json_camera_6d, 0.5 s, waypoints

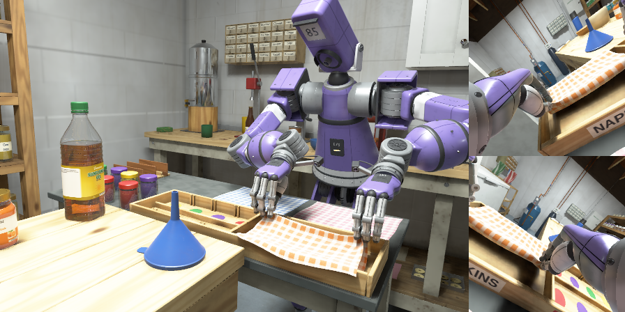R 77 130 777, -24 96 -18, -46 -27 -85, 0, tips 15 37 124, 23 48 125, 5 47 126, -13 47 122. L 254 156 664, -26 95 -16, 51 28 81, 0, tips 16 -43 122, 21 -57 125, 4 -53 124, -12 -51 121. Base. Camera 333, 3 -98 -18
{"right": {"position": [0.077, 0.130, 0.777], "rotation": [0.857, 0.116, -0.502, -0.459, -0.273, -0.846], "gripper": 0.000, "thumb": [0.015, 0.037, 0.124], "index": [0.023, 0.048, 0.125], "middle": [0.005, 0.047, 0.126], "ring": [-0.013, 0.047, 0.122]}, "left": {"position": [0.254, 0.156, 0.664], "rotation": [-0.819, -0.129, 0.559, 0.512, 0.278, 0.813], "gripper": 0.000, "thumb": [0.016, -0.043, 0.122], "index": [0.021, -0.057, 0.125], "middle": [0.004, -0.053, 0.124], "ring": [-0.012, -0.051, 0.121]}, "base": [0.000, 0.000, 0.000]}

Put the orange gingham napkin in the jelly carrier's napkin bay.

{"right": {"position": [0.088, 0.137, 0.796], "rotation": [0.857, 0.117, -0.502, -0.459, -0.271, -0.846], "gripper": 0.000, "thumb": [0.017, 0.051, 0.119], "index": [0.020, 0.038, 0.121], "middle": [0.004, 0.042, 0.123], "ring": [-0.013, 0.046, 0.122]}, "left": {"position": [0.265, 0.163, 0.682], "rotation": [-0.819, -0.128, 0.560, 0.513, 0.276, 0.813], "gripper": 0.001, "thumb": [0.017, -0.052, 0.119], "index": [0.021, -0.049, 0.122], "middle": [0.005, -0.050, 0.123], "ring": [-0.012, -0.051, 0.121]}, "base": [0.000, 0.000, 0.000]}
